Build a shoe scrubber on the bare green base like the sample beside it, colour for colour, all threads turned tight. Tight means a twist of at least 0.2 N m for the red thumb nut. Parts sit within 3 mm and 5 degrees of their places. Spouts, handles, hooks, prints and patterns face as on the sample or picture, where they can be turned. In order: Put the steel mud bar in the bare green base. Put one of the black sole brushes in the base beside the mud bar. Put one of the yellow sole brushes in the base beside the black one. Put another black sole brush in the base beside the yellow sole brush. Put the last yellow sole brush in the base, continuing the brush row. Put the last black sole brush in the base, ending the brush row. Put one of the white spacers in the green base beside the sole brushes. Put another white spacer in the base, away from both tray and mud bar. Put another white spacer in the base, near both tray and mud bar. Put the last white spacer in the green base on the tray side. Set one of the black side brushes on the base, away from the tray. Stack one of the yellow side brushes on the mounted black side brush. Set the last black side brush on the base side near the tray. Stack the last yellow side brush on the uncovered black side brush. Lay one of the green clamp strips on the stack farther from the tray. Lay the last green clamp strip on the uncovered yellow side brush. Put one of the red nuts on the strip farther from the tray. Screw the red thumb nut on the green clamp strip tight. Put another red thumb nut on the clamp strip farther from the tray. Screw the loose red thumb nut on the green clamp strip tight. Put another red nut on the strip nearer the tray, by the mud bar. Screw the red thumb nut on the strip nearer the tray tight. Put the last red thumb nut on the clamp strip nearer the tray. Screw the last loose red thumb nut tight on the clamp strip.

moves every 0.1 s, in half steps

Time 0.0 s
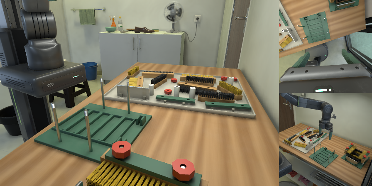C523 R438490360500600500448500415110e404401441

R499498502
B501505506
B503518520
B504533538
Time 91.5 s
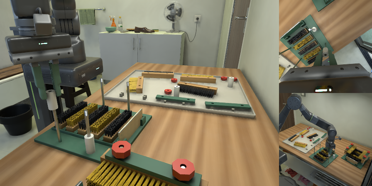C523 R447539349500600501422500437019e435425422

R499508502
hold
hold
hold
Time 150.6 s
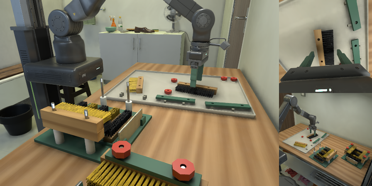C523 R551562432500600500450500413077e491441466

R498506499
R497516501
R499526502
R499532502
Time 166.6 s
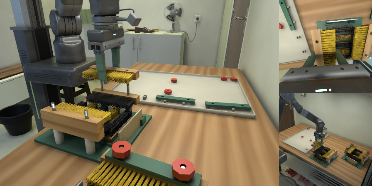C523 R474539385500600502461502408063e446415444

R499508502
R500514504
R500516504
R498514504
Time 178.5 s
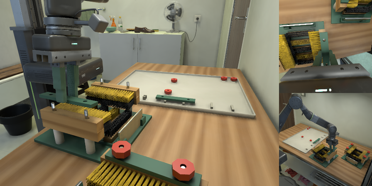C523 R458539344495599487462486409023e442426424

hold
R499498502
hold
R501502503
R498512504
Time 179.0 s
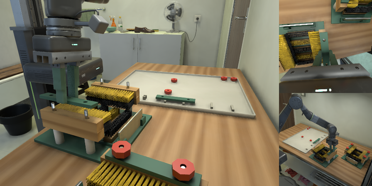C523 R458540344495599487462486409023e442427424

R498516504
R499514502
R501512503
R500512504
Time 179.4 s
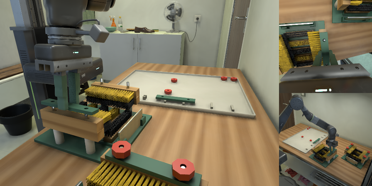C523 R458544344495599487462486409023e443428423

R500510504
R500512504
R500512504505500498500
R500512504512500494500
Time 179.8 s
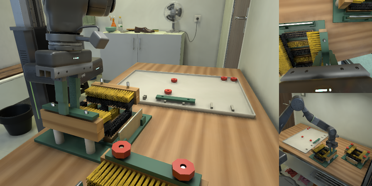C523 R458546344495599488461487409023e443430421

R499508502512500493500
R499502502
hold
hold
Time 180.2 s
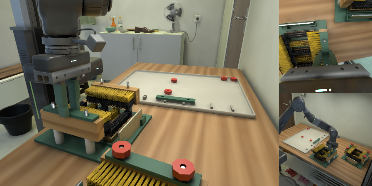C523 R458548344498600494461494408023e443431419

R501500503500500500511
hold
hold
hold
hold
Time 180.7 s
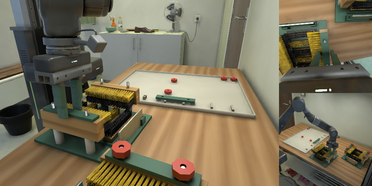C523 R458548345498600494461494408034e443432419

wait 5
R497498501
hold
R496498503
hold
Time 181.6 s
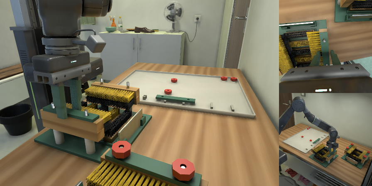C523 R458548344498600494461494408034e443432419

hold
R499486502
R503472504
R511458514
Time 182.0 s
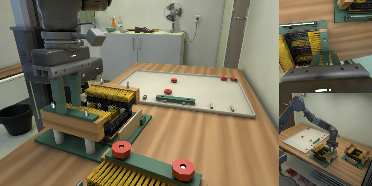C523 R458544345498600494461494408034e442430420

R525452527500498500503
R547462549
R568480566503498499500
R577492575503496499500
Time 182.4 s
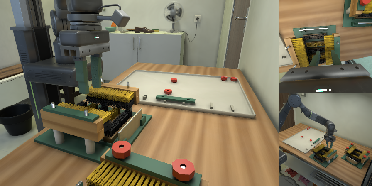C523 R470538356498600495463495407037e445425429

R579496575503496499500
R580498578503496499500
R578498577
R578502577503496499500
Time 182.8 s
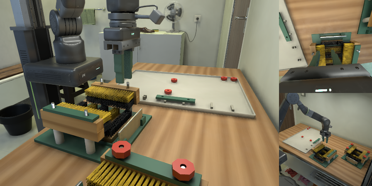C523 R488538373498600496465496406037e453422438

R579510575
R577520575504498497500
R574530573504496497500
R570540571
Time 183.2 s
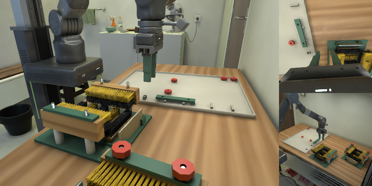C523 R505543389499600498468498405037e462423445

R569548568501498498500
R568554566501496498500
R565554564
R558548559503498499500
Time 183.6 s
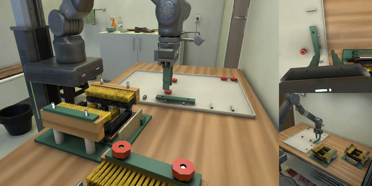C523 R520555403499600499469499405037e474429449

R550540548503498499500
R535530534501498498500
R520518523
R508506511
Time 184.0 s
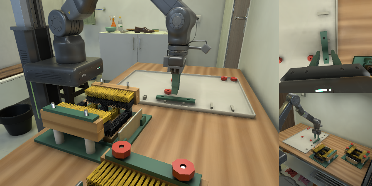C523 R527561410500600500470500404037e480434452

hold
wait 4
R500498500
hold
hold
